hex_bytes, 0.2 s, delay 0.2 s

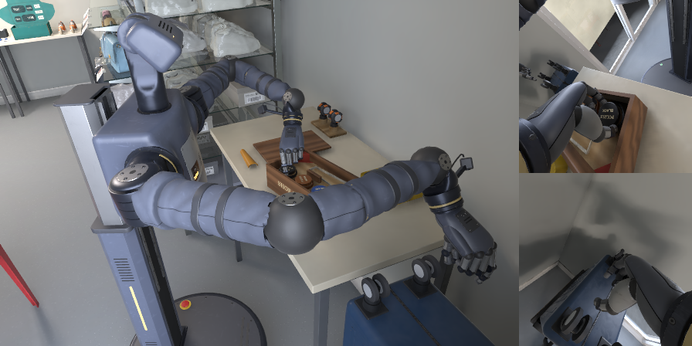R 369 580 524, 0 100 0, 56 0 -83, 30, tips 15 16 124, 15 78 126, 6 44 74, -10 40 66, -22 39 60. L 51 644 1040, 1 100 -4, 18 4 98, 31, tips 15 -15 124, 15 -77 125, 6 -45 63, -10 -43 56, -22 -41 51. Base. Camera 727, -3 53 84, 100 6 0

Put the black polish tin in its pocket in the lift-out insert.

800800800800800800AF08008008008008008008008008008008008008008008008008008008008008009A97FE8358017FD7D6802800800800800800800800800800800800800
